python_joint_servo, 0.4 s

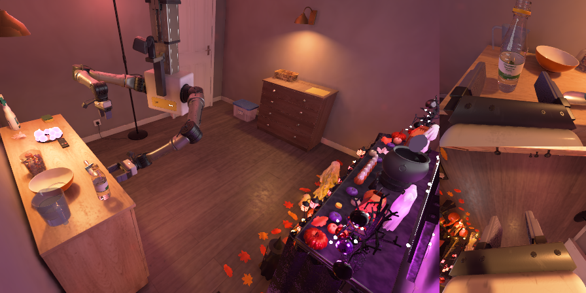R joints 113 47 -102 121 -75 87 -99, 430 -191 258, 0 0 -100, -17 -99 0, 46. L joints 80 28 -116 85 -39 -50 -47, 694 95 91, 93 -36 0, -36 -93 0, 92. Torso joints 383. Base. Camera 1328 937 896, -78 -31 -55, -40 92 5
right.servo_j([1.965, 0.826, -1.775, 2.108, -1.302, 1.517, -1.722])
right.gripper.move(0.046)
left.servo_j([1.388, 0.488, -2.028, 1.492, -0.682, -0.873, -0.821])
left.gripper.move(0.092)
torso.move(0.383)
base.move(0.000, 0.000, 0.000)

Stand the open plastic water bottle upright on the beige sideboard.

right.servo_j([1.965, 0.826, -1.775, 2.108, -1.302, 1.518, -1.722])
left.servo_j([1.440, 0.585, -2.029, 1.687, -0.629, -0.927, -0.914])
